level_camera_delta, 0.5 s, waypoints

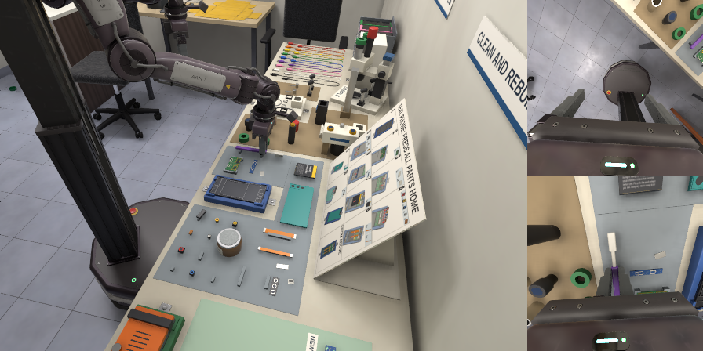R 12 622 808, -1 100 1, -25 0 -97, 12. L -265 415 1051, 0 100 0, 31 0 -95, 110. Base. Camera 652, 1 68 74, 100 -2 0

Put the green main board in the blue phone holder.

R499500500500500499513 L500500500500500500500 B500500500
